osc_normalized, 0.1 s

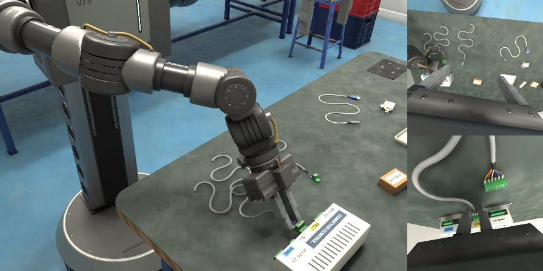R 737 74 27, 61 9 -79, -14 99 0, 17. L 560 296 330, 0 0 -100, 0 100 0, 110. Camera 1061 -373 611, -66 47 -58, 58 82 1

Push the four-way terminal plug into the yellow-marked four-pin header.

[0.009, 0.002, 0.000, 0.000, 0.000, 0.000, 0.74, 0.000, 0.000, 0.000, 0.000, 0.000, 0.000, -1.00]
